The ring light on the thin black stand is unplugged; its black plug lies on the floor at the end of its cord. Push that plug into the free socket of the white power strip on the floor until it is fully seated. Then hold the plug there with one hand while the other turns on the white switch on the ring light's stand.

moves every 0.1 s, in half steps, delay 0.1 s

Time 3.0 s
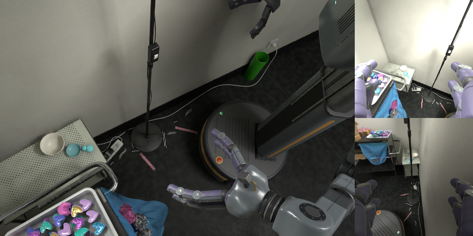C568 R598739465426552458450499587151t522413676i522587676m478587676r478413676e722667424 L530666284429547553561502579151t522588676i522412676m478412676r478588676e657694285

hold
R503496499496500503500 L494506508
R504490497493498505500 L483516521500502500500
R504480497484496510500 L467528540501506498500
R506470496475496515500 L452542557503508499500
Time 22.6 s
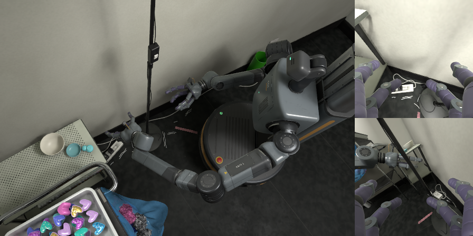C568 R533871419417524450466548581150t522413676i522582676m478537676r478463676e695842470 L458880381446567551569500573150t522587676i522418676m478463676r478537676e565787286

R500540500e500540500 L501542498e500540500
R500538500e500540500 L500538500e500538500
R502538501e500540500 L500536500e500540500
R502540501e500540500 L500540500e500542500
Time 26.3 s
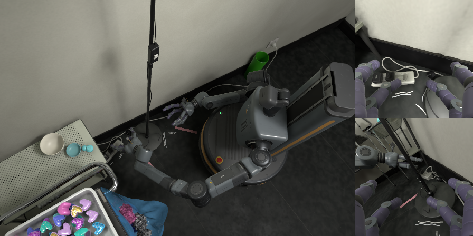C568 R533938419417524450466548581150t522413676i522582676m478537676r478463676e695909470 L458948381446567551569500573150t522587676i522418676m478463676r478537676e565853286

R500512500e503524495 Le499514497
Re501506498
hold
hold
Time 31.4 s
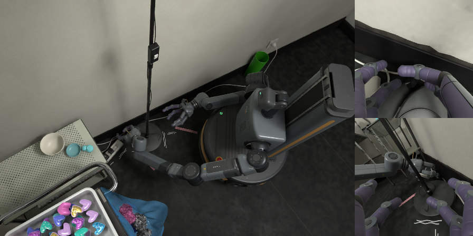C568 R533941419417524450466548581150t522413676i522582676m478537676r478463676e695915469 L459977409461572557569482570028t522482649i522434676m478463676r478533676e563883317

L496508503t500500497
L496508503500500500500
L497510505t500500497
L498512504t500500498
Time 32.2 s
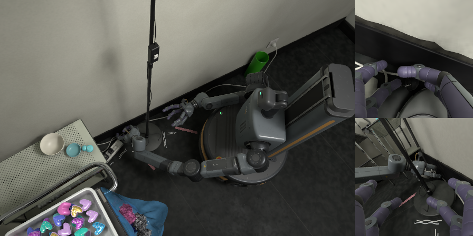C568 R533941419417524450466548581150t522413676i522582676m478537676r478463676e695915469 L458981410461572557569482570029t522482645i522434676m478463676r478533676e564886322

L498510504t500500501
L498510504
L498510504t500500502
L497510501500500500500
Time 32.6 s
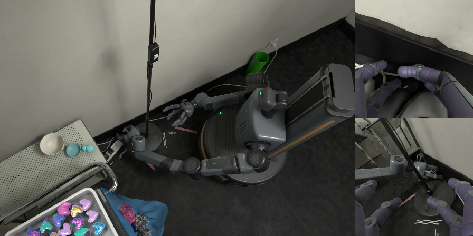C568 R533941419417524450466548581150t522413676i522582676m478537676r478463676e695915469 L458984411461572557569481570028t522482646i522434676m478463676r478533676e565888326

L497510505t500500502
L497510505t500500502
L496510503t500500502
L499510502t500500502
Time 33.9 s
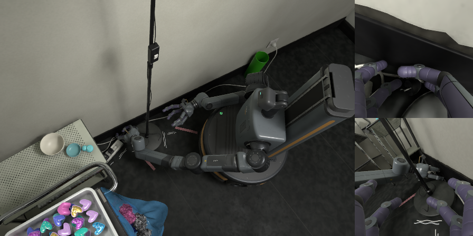C568 R533941419417524450466548581150t522413676i522582676m478537676r478463676e695915469 L457987412461573556569483570029t522482645i522434676m478464676r478533676e567890332

Lt500500501m500494502
Lm500494502
Lm500493502
Lt500500502m500493501
Lm500507500
Lt500500502m500509500
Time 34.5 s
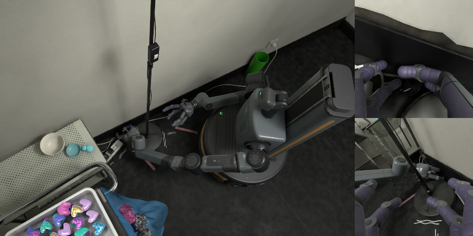C568 R534941419417524450466548581150t522413676i522582676m478537676r478463676e695915469 L457987413460573555569484571029t522482646i522434676m478463677r478533676e567890332

Lt500500502m500508500
Lt500500502
Lt500500501m500504500
Lt500500497m500504500
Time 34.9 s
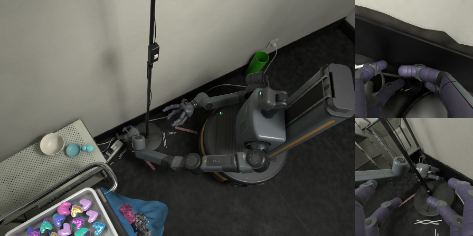C568 R533941419417524450466548581150t522413676i522582676m478537676r478463676e695915469 L456987412460573555569484571029t522482649i522434676m478471677r478533676e567890332

Lt500500498m500504500
Lt500500498m500504500
Lt500500498
L500498500
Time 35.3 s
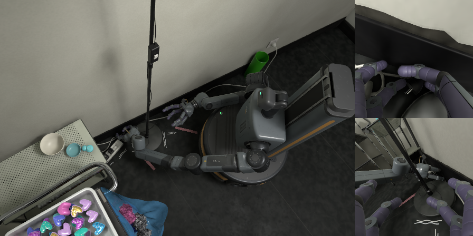C568 R533941419417524450466548581150t522413676i522582676m478537676r478463676e695915469 L457988412460573556569484571029t522482647i522434676m478475677r478533676e567890332

hold
hold
hold
Lm500497500
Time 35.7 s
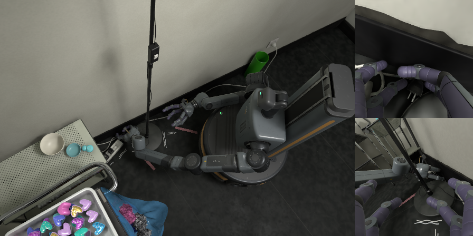C568 R533941419417524450466548581150t522413676i522582676m478537676r478463676e695915469 L457987412460573556569484571029t522482645i522434676m478476677r478533676e567890332

Lt500500501m500493500
Lm500493499
Lt500500502
hold
Lt500500502m500499500
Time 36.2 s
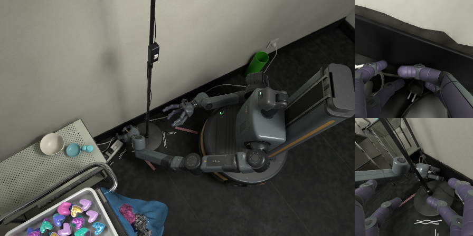C568 R533941419417524450466548581150t522413676i522582676m478537676r478463676e695915469 L457987412460573556569484571029t522482647i522434676m478470676r478533676e567890332

Lt500500502
Lt500500502
Lt500500501
Lt500500497
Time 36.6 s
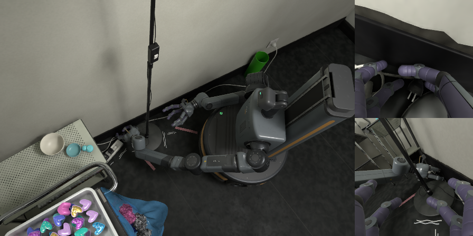C568 R533941419417524450466548581150t522413676i522582676m478537676r478463676e695915469 L457987412460573556569484571029t522482647i522434676m478469676r478533676e567890332

Lt500501498
Lt500500498
Lt500500498
hold
L502498501499496497500
L504496502495490496500
L506496501494486495500
L507500499492486494500
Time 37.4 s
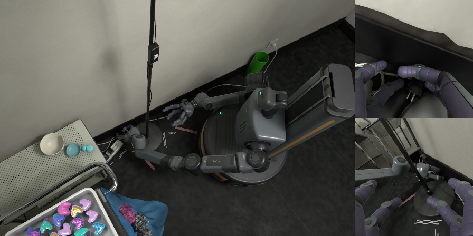C568 R533941419417524450466548581150t522413676i522582676m478537676r478463676e695915469 L457987413459575552565484574029t522482645i522434676m478469676r478533676e565887330

L505502498494488495500t500500501
L504500502497492496500
L502500501t500500502
hold
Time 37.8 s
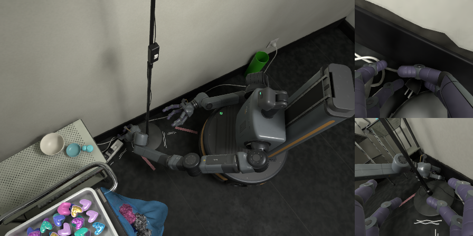C568 R533941419417524450466548581150t522413676i522582676m478537676r478463676e695915469 L458987412457578546558485580029t522482646i522434676m478469676r478533676e563883330

Lt500500502
Lt500500502
Lt500500502
Lt500500501
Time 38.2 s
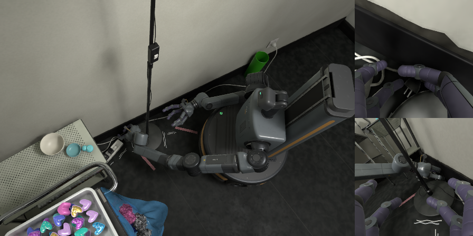C568 R533941419417524450466548581150t522413676i522582676m478537676r478463676e695915469 L458987412457578546558485580029t522482649i522434676m478469676r478533676e563883330

Lt500500497m500502500r500492500
Lt500501498
Lt500500498
Lt500500498
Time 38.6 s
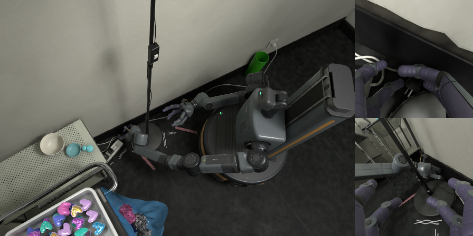C568 R533941419417524450466548581150t522413676i522582676m478537676r478463676e695915469 L458987412457578546558485580029t522482647i522434676m478470676r478528676e563883330

hold
hold
hold
hold
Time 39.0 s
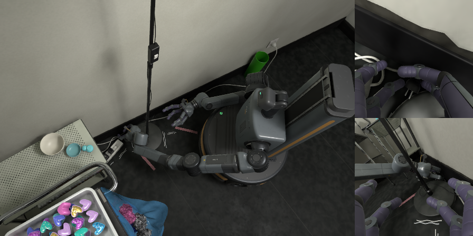C568 R533941419417524450466548581150t522413676i522582676m478537676r478463676e695915469 L458987412457578546559485580029t522482645i522434676m478471676r478526676e563883330

hold
Lt500500501
hold
Lt500500501
Lt500500502
hold
Lt500500502
Lt500500502
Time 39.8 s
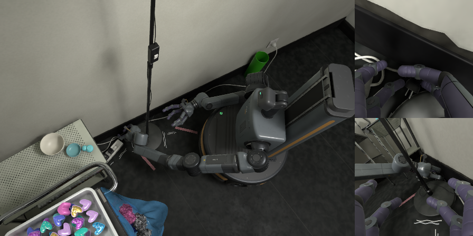C568 R533941419417524450466548581150t522413676i522582676m478537676r478463676e695915469 L458987412457578546559485580029t522482648i522434676m478471676r478526676e563883330

Lt500500501
Lt500500497
Lt500500498
Lt500500497
Lt500500498
hold
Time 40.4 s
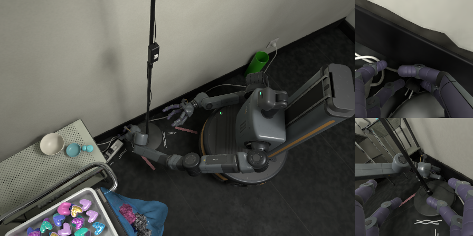C568 R533941419417524450466548581150t522413676i522582676m478537676r478463676e695915469 L458987412457578546559485580029t522482647i522434676m478471676r478526676e563883330

hold
hold
hold
Lt500500501
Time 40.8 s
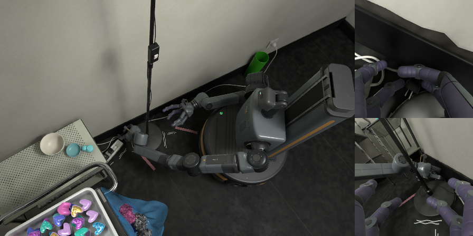C568 R533941419417524450466548581150t522413676i522582676m478537676r478463676e695915469 L458987412457578546559485580029t522482645i522434676m478471676r478526676e563883330

hold
Lt500500501
Lt500500501
Lt500500502
hold
Lt500500502
Lt500500502
Lt500500501
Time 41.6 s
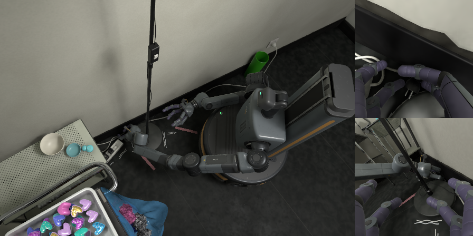C568 R533941419417524450466548581150t522413676i522582676m478537676r478463676e695915469 L458987412457578546559485580029t522482649i522434676m478471676r478526676e563883330

Lt500500497
Lt500501498
Lt500501498
Lt500500498
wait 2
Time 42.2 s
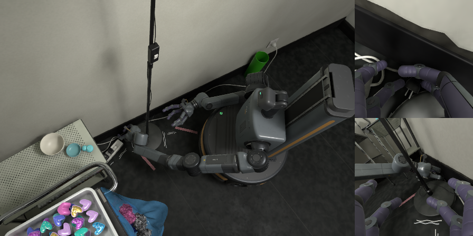C568 R533941419417524450466548581150t522413676i522582676m478537676r478463676e695915469 L458987412457578546559485580029t522482645i522434676m478471676r478526676e563883330

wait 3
Lt500500501m500502500
Lm500506500r500496500
Lt500500502
Lm500506500r500496500
Lt500500502m500508499r500495499
